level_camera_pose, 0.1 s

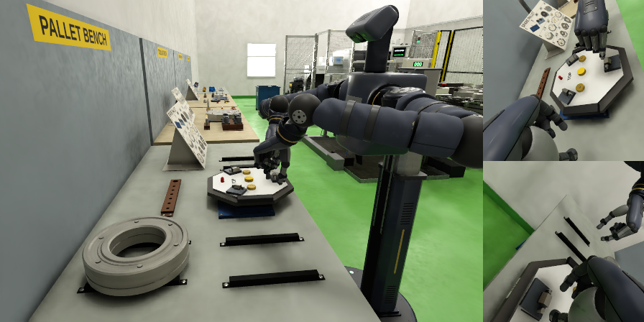R 118 338 964, -21 98 -4, 6 -2 -100, 17, tips 15 24 124, 15 69 125, 6 43 74, -10 41 65, -22 39 60. L 86 292 719, 0 100 1, 60 1 -80, 17, tips 15 -24 124, 16 -69 126, 6 -43 74, -10 -40 66, -21 -39 60. Base. Camera 463, 0 32 95, 100 0 0
R530585491479598496506498400017t500500500i500500500m500500500r500500500l500500500 L522573430500600501560501420017t500500500i500500500m500500500r500500500l500500500 B500500500

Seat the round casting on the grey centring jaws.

R529585491479598496506498400017t500501500r500499501l500500499 L517574438500600501552501414018r500500499l500499500
